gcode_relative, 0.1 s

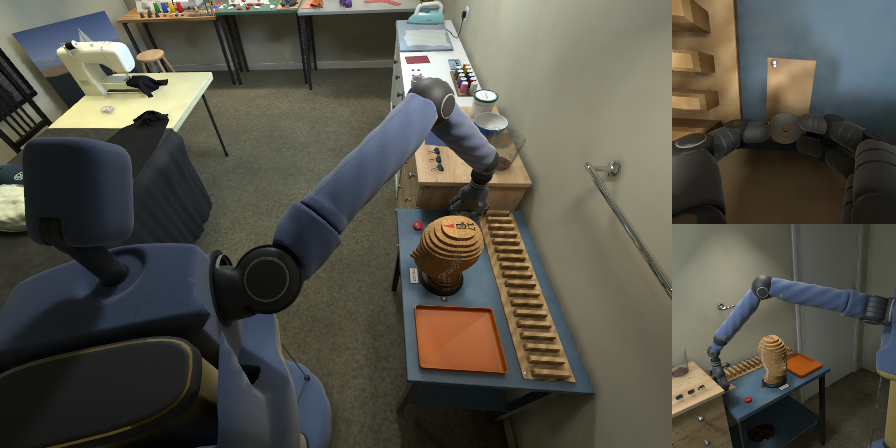R 496 -1022 7, 0 0 -100, 27 96 0, 32, tips 0 -28 158, 15 27 160, -15 27 159. Base. Camera -281 -339 1060, 63 -9 -77, -20 -98 -5

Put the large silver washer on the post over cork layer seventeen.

G91 G1 X0.2 Y-0.2 Z-0.5 A0.0 B0.0 C0.0 S17.5
M100 (thumb) 0.0 1.8 -1.2
M100 (index) 0.0 -1.6 -0.2
M100 (middle) 0.0 -1.7 -0.4
